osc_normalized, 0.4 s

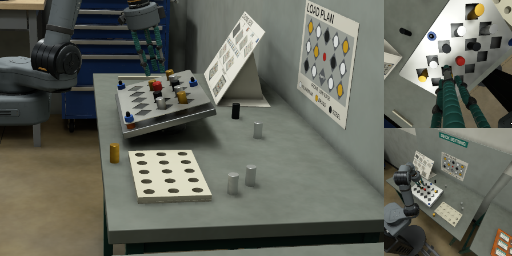R 471 119 992, 25 -1 -97, -13 -99 -3, 38. Base. Camera 224 -1792 1483, 18 93 -33, 98 -18 5

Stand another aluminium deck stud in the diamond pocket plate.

[0.475, -0.268, 0.116, -0.046, 0.028, -0.003, 0.41, 0.000, 0.000, 0.000]
